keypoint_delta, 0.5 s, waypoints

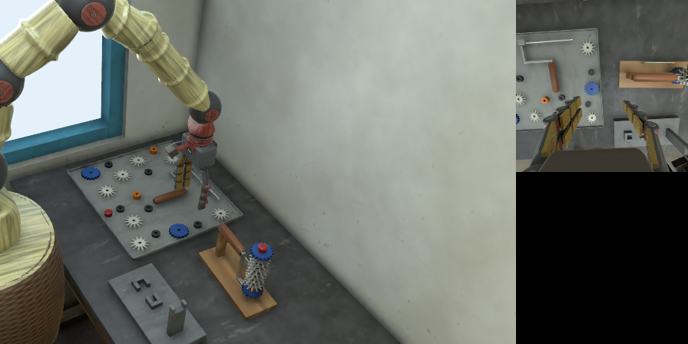R 9 1109 1273, -1 100 -1, 60 -1 -80, 85. Base. Camera 1295, 11 62 78, 99 -17 0

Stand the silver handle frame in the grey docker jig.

R508590667520499470481501534
